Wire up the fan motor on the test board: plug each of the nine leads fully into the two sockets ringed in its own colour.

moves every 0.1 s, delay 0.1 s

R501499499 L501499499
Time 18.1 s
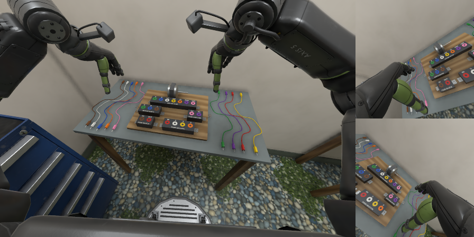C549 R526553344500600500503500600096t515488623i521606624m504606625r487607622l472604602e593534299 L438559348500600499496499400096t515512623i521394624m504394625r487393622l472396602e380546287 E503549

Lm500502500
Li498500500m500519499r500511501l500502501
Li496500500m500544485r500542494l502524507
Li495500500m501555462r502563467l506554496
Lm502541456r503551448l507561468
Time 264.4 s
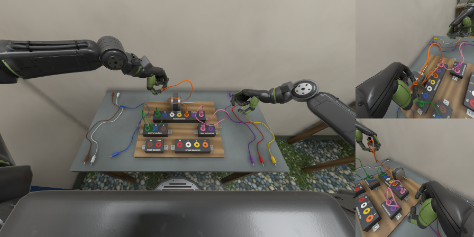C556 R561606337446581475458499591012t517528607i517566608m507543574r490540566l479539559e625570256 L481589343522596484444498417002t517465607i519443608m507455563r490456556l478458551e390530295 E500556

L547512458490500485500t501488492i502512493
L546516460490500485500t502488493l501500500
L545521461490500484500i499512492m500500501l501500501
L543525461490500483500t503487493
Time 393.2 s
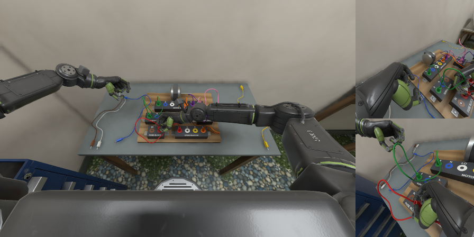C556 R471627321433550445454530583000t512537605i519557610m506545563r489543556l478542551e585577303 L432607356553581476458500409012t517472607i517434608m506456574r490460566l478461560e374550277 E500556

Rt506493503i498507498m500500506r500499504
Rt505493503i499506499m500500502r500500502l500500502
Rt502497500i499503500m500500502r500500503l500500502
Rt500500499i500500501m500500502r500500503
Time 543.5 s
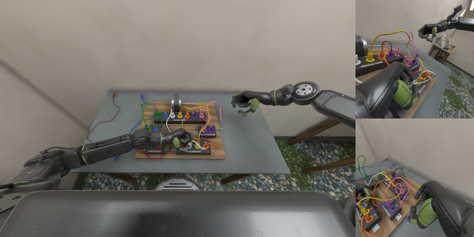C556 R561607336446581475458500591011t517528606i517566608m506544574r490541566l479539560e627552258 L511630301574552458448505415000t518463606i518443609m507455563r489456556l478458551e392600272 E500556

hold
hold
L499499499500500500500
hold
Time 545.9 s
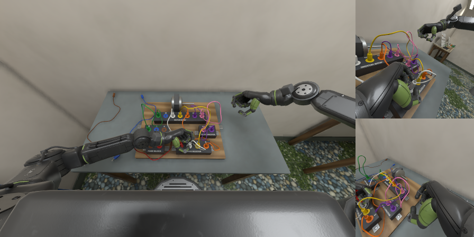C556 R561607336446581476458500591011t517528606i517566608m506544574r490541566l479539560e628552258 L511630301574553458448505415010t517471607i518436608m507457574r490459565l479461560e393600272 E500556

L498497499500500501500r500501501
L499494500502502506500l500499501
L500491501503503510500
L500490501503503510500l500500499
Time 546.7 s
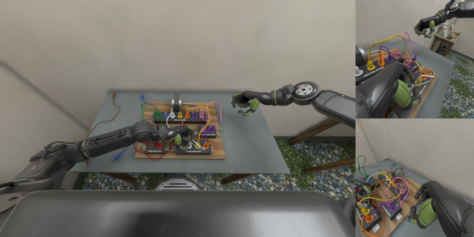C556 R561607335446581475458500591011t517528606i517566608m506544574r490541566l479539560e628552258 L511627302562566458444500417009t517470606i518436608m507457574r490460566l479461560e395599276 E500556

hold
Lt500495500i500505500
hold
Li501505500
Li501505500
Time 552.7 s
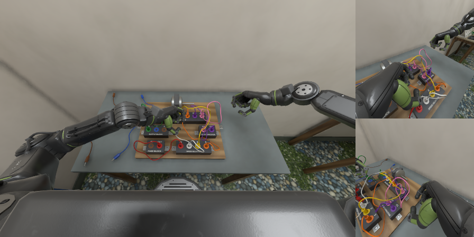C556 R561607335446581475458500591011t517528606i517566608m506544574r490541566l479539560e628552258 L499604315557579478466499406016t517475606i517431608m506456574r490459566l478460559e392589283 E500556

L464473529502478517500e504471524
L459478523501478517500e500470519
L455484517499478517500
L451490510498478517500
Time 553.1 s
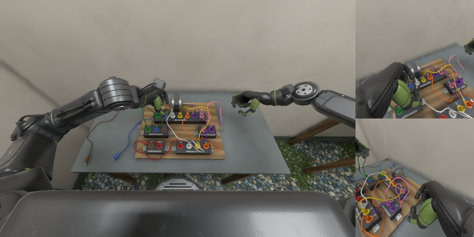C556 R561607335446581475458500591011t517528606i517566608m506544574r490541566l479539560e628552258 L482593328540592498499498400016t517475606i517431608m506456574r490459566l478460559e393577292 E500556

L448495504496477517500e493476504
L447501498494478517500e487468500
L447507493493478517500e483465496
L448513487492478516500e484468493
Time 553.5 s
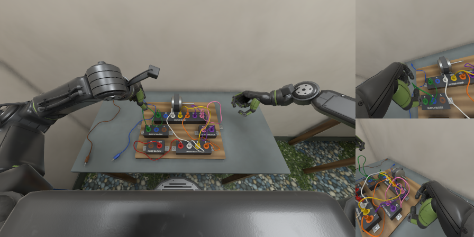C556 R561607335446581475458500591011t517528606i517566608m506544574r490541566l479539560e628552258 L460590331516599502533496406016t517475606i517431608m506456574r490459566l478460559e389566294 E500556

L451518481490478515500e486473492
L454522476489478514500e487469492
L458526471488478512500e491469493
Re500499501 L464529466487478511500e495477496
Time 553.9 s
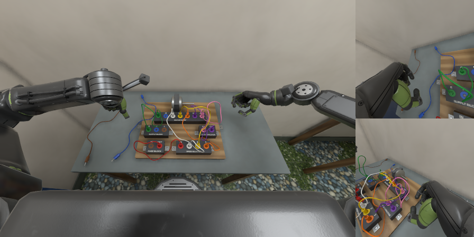C556 R561607335446581476459500591011t517528606i517566608m506544574r490541566l479539560e628552258 L438598322495599490564495423016t517475606i517431608m506456574r490459566l478460559e382552290 E500556

Re500499501 L470531462486478510500e501486501
Re500500502 L478535460486479509500e506493507
L487538462485479508500e512496513
L493539466484479507500e517499518
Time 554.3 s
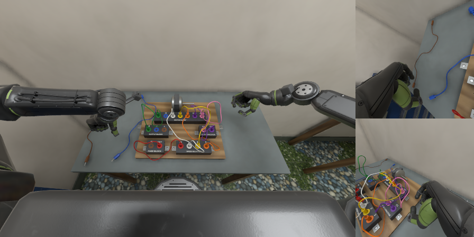C556 R561607335446581475458500591011t517528606i517566608m506544574r490541566l479539560e628551258 L425612306487594468586494449016t517475606i517431608m506456574r490459566l478460559e382546289 E500556

L496540472485480505500e515510516
L498539480486483503500
L498536486488486502500
L497528493492490501500
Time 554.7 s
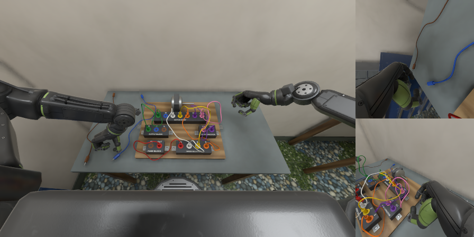C556 R561607335446581475458500591011t517528606i517566608m506544574r490541566l479539560e628551258 L423629292493583444597493478016t517475606i517431608m506456574r490459566l478460559e388549296 E500556

L498520496496493500500
L499513498
L499507499
L499502499500500500500
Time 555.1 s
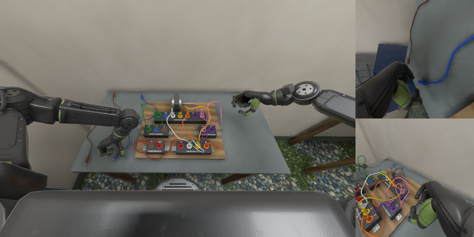C556 R561606335446581476458500591011t517528606i517566608m506544574r490541566l479539560e628551258 L422638290499578437599493490016t517475606i517431608m506456574r490459566l478460559e389556296 E500556

hold
hold
hold
L500501500499499500500
L500504500
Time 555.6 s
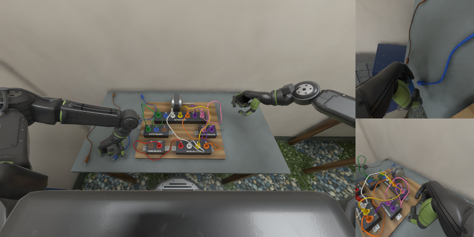C556 R561606335446581476458500591011t517528606i517566608m506544574r490541566l479539560e628551258 L422639290499578437599493490016t517475606i517431608m506456574r490459566l478460559e390557297 E500556

L499505500499498500500
L499505499498498500500
L499505499
L499505499
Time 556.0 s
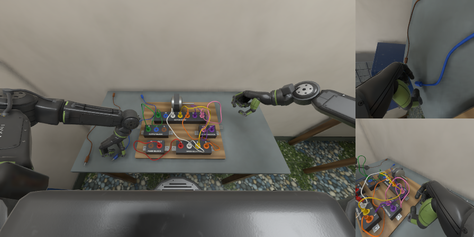C556 R561606335446581475458500591011t517528606i517566608m506544574r490541566l479539560e628551258 L422641290501576435600493493016t517475606i517431608m506456574r490459566l478460559e390558297 E500556

L500505499
L500505499
L499505500
L499505500
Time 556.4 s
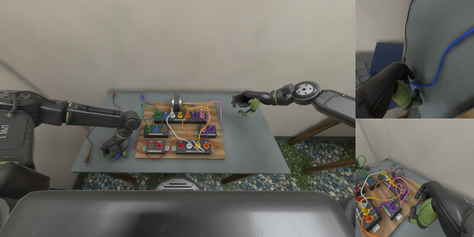C556 R561606335446581475458500591011t517528606i517566608m506544574r490541566l479539560e628551258 L422644290501576435600493493016t517475606i517431608m506456574r490459566l478460559e391560297 E500556

L499499499
Li500500501
hold
hold
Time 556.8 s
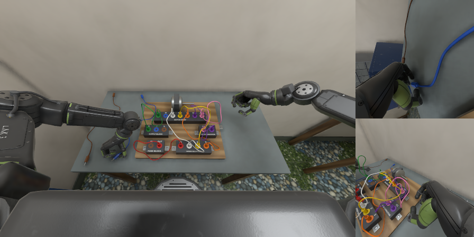C556 R561606335446581476458500591011t517528606i517566608m506544574r490541566l479539560e628551258 L422644290500576435600493493016t517475606i517431608m506456574r490459566l478460559e391560297 E500556

hold
hold
L500500500t500497500i500503500
L501501501t500495500i500505500
hold
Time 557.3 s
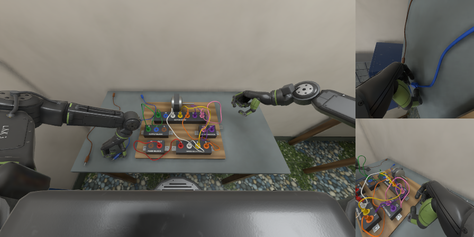C556 R561606335446581475458500591011t517528606i517566608m506544574r490541566l479539560e628551258 L422644290501576435600493493014t517473606i517432608m506456574r490459566l478460559e391560297 E500556

Li500505500
Li500505500
Lt500499500
Lt500503500i501505500
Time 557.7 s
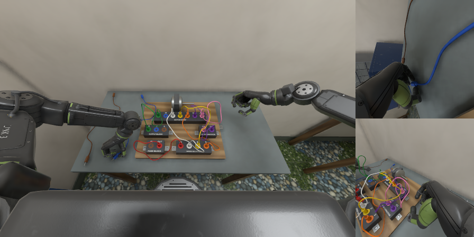C556 R561606335446581476458500591011t517528606i517566608m506544574r490541566l479539560e628551258 L422644291500576435600493493008t517470606i518437608m506457574r490459566l478460559e391560298 E500556

Li501505500
hold
Li500505500
hold
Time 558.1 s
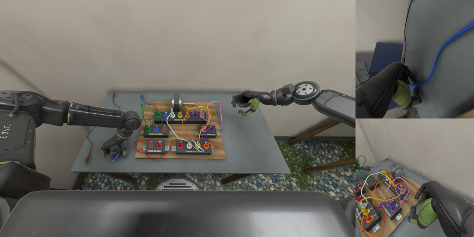C556 R561606335446581475458500591011t517528606i517566608m506544574r490541566l479539560e628551258 L422644291500576435600494493009t517472606i518441608m506457574r490459566l478460559e391560298 E500556

Li500505500
hold
Li501505500
L499499499i501505500
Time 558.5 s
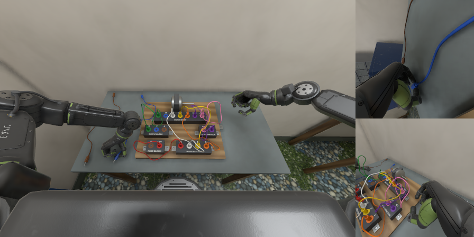C556 R561606335446581475458500591011t517528606i517566608m506544574r490541566l479539560e628551258 L422644291500576435600494493007t517473606i519444608m506457574r490459566l478460559e391560298 E500556

Lt500498500i500501500
L500500499t500497499i500501498m500500498r500500498l501500498
Lt500496499i500501498m500500497r500500497
Lt500498499i500502499m500500498r500500498l500500499
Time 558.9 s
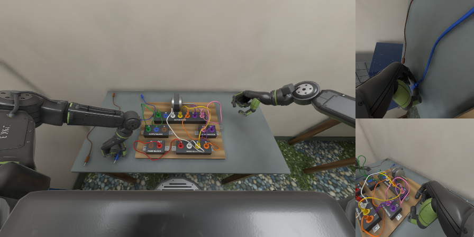C556 R561606335446581475458500591011t517528606i517566608m506544574r490541566l479539560e628551258 L422644291501576435600493493005t517471606i519446608m506456573r490459565l479460558e391560297 E500556

Lt500501500i500501500m500500501r500500501l500500501
Lt500504501i500499500m500500502r500500502
Lt500506501i500497500m500500502l500500501
Lt499508501i499491500r500500501l500500501
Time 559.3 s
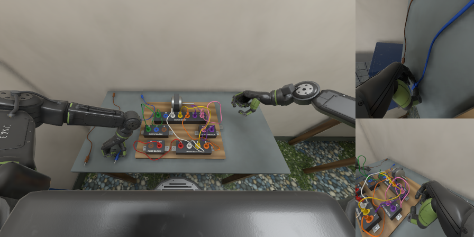C556 R561606335446581475458500591011t517528606i517566608m506544574r490541566l479539560e628551258 L422644291501576435600493493007t517473606i519445608m506457573r490460565l479460559e391560297 E500556

Lt499507500i498482500m500500501
Lt500502499i498481499
Lt500498500i498485499
Li499493499
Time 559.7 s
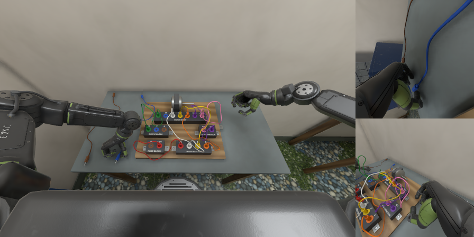C556 R561606335446581475458500591011t517528606i517566608m506544574r490541566l479539560e628551258 L422644291501576435600493493023t517479606i517427607m506457574r490460566l478461560e391560297 E500556

Lt500498500i500503501
L500498499i500506501
L500495498i500506501
L500492498501500499500
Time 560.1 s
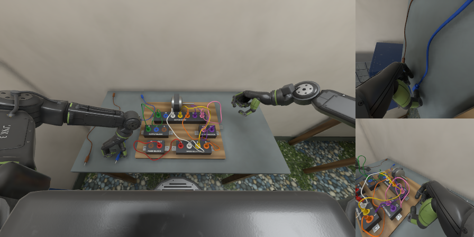C556 R561606335446581475458500591011t517528606i517566608m506544574r490541566l479539560e628551258 L423644291501576435600493493020t517477606i517427608m506457574r490460566l478461560e391560297 E500556

L499490499
L499489499i500501500
L500491499
L500494499
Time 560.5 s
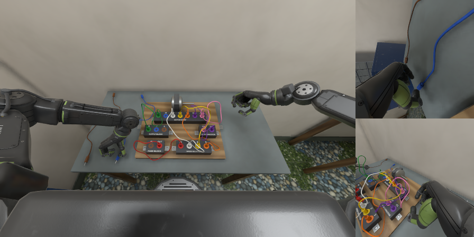C556 R561606335446581475458500591011t517528606i517566608m506544574r490541566l479539560e628551258 L423640290501576436599492493018t517476606i517430608m506457574r490460566l478461560e390558297 E500556

L499496499
L499498499
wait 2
L500501499501500500500
L500503499502502500500
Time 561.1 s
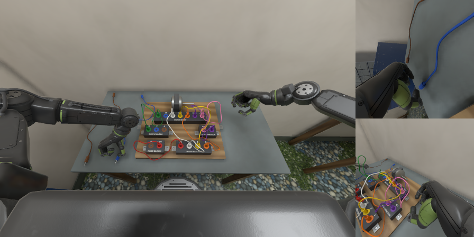C556 R561606335446581475458500591011t517528606i517566608m506544574r490541566l479539560e628551258 L423639290501576435599492493018t517476606i517430608m506457574r490460566l478461560e389557296 E500556

L501504498502504500500
L502504498502504500500
L501504498502503500500
L500505499
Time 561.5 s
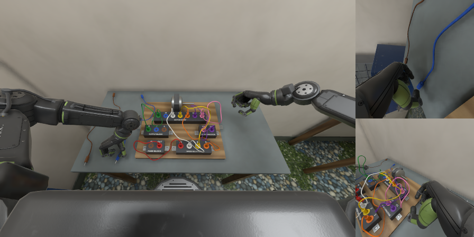C556 R561606335446581475458500591011t517528606i517566608m506544574r490541566l479539560e628551258 L423640290498578438599493488018t517476606i517430608m506457574r490460566l478461560e390558297 E500556

L499505499
L499505499
L499505499
L499505499
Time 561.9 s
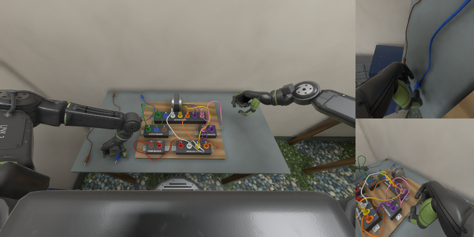C556 R561606335446581475458500591011t517528606i517566608m506544574r490541566l479539560e628551258 L423643290498579438599493487018t517476606i517430608m506457574r490460566l478461560e391559297 E500556

L499505499
L500505499
L500499500
hold
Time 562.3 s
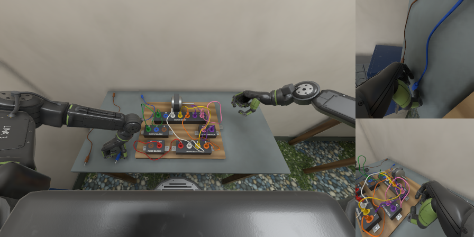C556 R561606335446581476458500591011t517528606i517566608m506544574r490541566l479539560e628551258 L423645290497579438599494487018t517476606i517430607m506457574r490460566l478461560e391560298 E500556

hold
hold
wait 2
L499500499t501495500i501505500
hold
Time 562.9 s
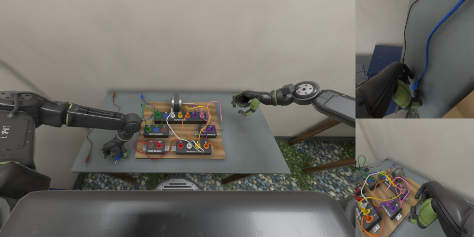C556 R561606335446581475458500591011t517528606i517566608m506544574r490541566l479539560e628551258 L423644290498579438599493487018t517476606i517430608m506457574r490460566l478461560e391560297 E500556

L499501498
Lt500498500i500505500
hold
L500500499t500498500i500504501
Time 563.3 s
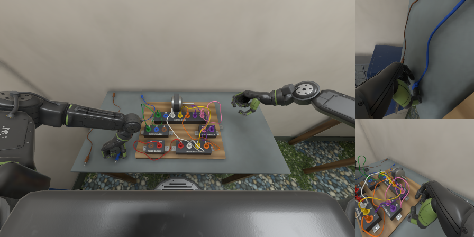C556 R561606335446581476458500591011t517528606i517566608m506544574r490541566l479539560e628551258 L423644290497579438599493487011t518472606i518435607m506457574r490460566l478461560e391560297 E500556

Lt500497500i500504501
Lt500497500i500505500
Lt500497500i501505500
Lt500497500i500505500
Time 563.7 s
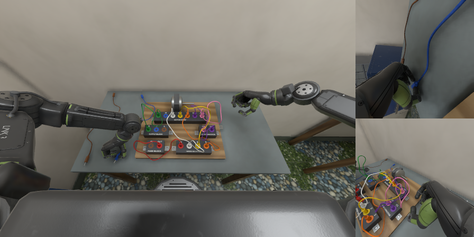C556 R561606335446581476458500591011t517528606i517566608m506544574r490541566l479539560e628551258 L423644290497579438599493487006t517469607i518439608m506457574r490460566l478461560e391560297 E500556

Li500505500
Lt501497498i501504498
Lt502487492i503513491m500500497r500500497l501500498
Lt503478485i505521484
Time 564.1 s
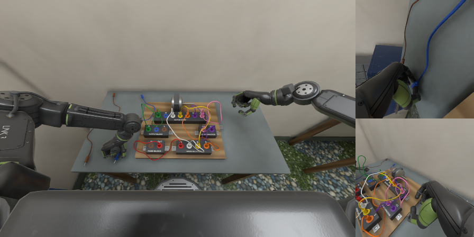C556 R561606335446581476458500591011t517528606i517566608m506544574r490541566l479539560e628551258 L423644290497579438599493487003t517467607i518442608m506457574r490460566l478461560e391560297 E500556

Lt503475484i505522483m500500497r500500497l501500497
Lt503476485i505521485m500500497r500500497
Lt503475483i505523484m500500497r500500497l500500498
Lt503474482i505523483m500500497r500500497l500500498
